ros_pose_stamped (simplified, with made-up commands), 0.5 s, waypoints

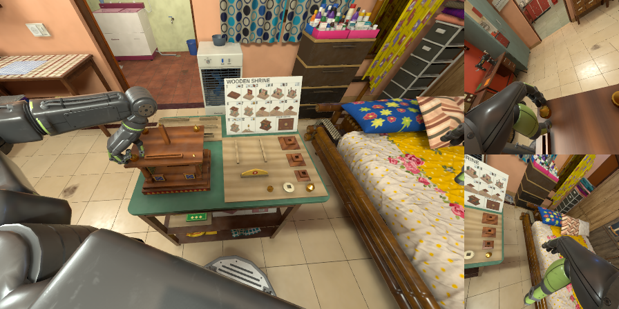R 409 -320 1183, 0 0 -100, 96 -26 0, 96, tips 15 -12 123, 21 106 124, 4 106 125, -13 107 122, -28 104 102. L 325 463 980, 0 1 -100, 69 -73 0, 37, tips 15 -21 124, 24 -72 125, 7 -73 126, -10 -40 66, -21 -39 60. Base. Head 18 50. Camera 94 24 1418, 61 20 -77, 31 -95 0
right_pose: {position: {x: 0.4088, y: -0.3203, z: 1.1828}, orientation: {x: -0.795, y: -0.606, z: 0.001, w: 0.002}}
right_gripper: {position: 0.0960}
right_thumb: {thumb_x: 0.0149, thumb_y: -0.0120, thumb_z: 0.1231}
right_index: {index_x: 0.0211, index_y: 0.1057, index_z: 0.1242}
right_middle: {middle_x: 0.0039, middle_y: 0.1063, middle_z: 0.1253}
right_ring: {ring_x: -0.0125, ring_y: 0.1067, ring_z: 0.1216}
right_little: {little_x: -0.0281, little_y: 0.1044, little_z: 0.1022}
left_pose: {position: {x: 0.3251, y: 0.4634, z: 0.9800}, orientation: {x: -0.929, y: -0.370, z: -0.001, w: 0.003}}
left_gripper: {position: 0.0366}
left_thumb: {thumb_x: 0.0149, thumb_y: -0.0210, thumb_z: 0.1239}
left_index: {index_x: 0.0235, index_y: -0.0723, index_z: 0.1250}
left_middle: {middle_x: 0.0065, middle_y: -0.0729, middle_z: 0.1255}
left_ring: {ring_x: -0.0098, ring_y: -0.0401, ring_z: 0.0660}
left_little: {little_x: -0.0214, little_y: -0.0390, little_z: 0.0595}
base: {forward: 0.0000, left: 0.0000, turn_left: 0.000}
head: {pan: 0.314, tilt: 0.874}

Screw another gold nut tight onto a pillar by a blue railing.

right_pose: {position: {x: 0.4096, y: -0.3203, z: 1.1823}, orientation: {x: -0.795, y: -0.607, z: 0.001, w: 0.002}}
left_pose: {position: {x: 0.3255, y: 0.4632, z: 0.9799}, orientation: {x: -0.930, y: -0.369, z: -0.001, w: 0.003}}
left_gripper: {position: 0.0303}
left_thumb: {thumb_x: 0.0149, thumb_y: -0.0260, thumb_z: 0.1244}
left_index: {index_x: 0.0236, index_y: -0.0702, index_z: 0.1257}
left_middle: {middle_x: 0.0065, middle_y: -0.0689, middle_z: 0.1246}
left_ring: {ring_x: -0.0099, ring_y: -0.0401, ring_z: 0.0658}
left_little: {little_x: -0.0211, little_y: -0.0390, little_z: 0.0597}
